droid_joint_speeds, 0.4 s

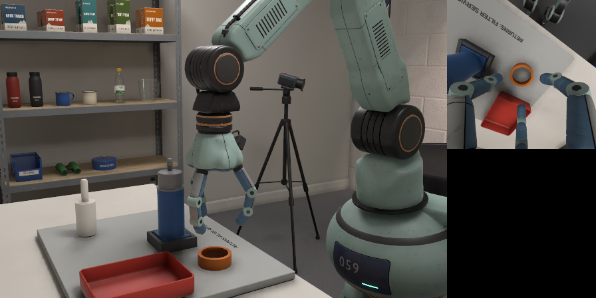R joints 5 12 109 1 50 -87, 424 -35 100, 0 0 -100, 14 99 0, 72, tips 0 -44 146, 38 22 146, -38 22 146. Torso joints 229. Base. Camera 891 564 367, -62 -76 -19, -78 63 0

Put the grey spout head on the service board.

[0.12, -0.23, -0.35, 0.02, 0.59, -0.12, 0.49, 0.000, 0.000, 0.000, 0.000, 0.000, 0.000, 0.000, 0.000, 0.000, 0.000, 0.000, 0.000, 0.000]
